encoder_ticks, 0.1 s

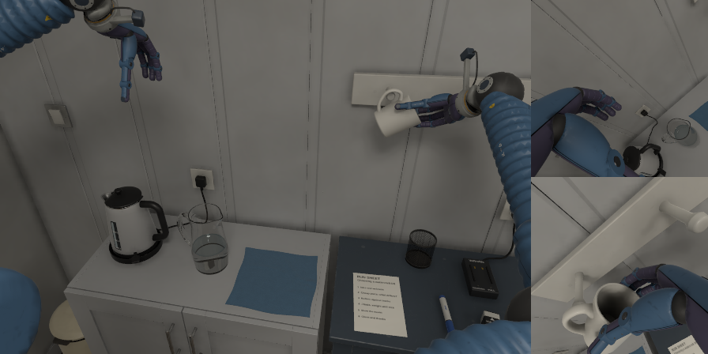R joints 122 61 -103 66 -51 60 -111, 876 -538 535, 26 92 -31, 76 -39 -53, 87, tips 16 -4 142, 23 97 143, 6 99 143, -10 94 137. L joints 133 30 -83 94 -87 98 -116, 632 45 663, 0 0 -100, -100 0 0, 116, tips 15 27 139, 23 -111 142, 6 -111 142, -10 -112 137. Torso joints 336. Camera -113 -409 949, 82 20 -54, 22 -98 -3
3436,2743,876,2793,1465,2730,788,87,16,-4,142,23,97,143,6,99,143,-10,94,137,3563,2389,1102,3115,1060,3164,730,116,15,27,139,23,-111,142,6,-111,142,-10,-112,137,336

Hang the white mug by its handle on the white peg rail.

3423,2726,883,2765,1471,2727,778,72,15,22,143,21,67,140,6,77,140,-10,86,137,3564,2389,1102,3115,1061,3165,731,116,15,27,139,23,-111,142,6,-111,142,-10,-112,137,336
